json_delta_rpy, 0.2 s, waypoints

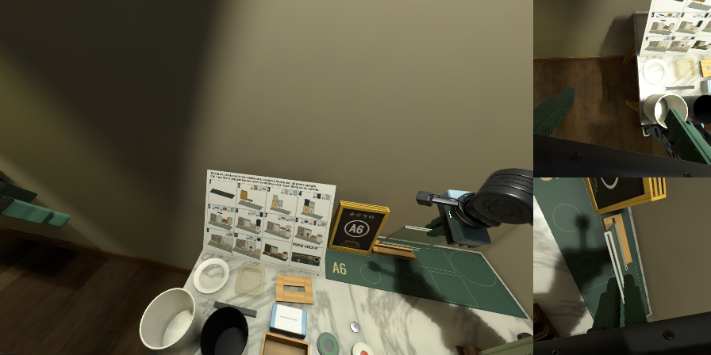R 516 -383 221, 37 -9 -93, 92 -9 37, 7. L 344 421 393, 39 -15 -91, -34 -94 0, 110. Base. Camera 166 10 632, 78 9 -62, 12 -99 0

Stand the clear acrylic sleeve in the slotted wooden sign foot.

{"right": {"position": {"x": 7.8, "y": 6.6, "z": -9.3}, "rotation": {"roll": -1.0, "pitch": -1.0, "yaw": 1.8}}, "left": {"position": {"x": -0.5, "y": -0.3, "z": 0.3}, "rotation": {"roll": 0.0, "pitch": -0.1, "yaw": 0.0}}}
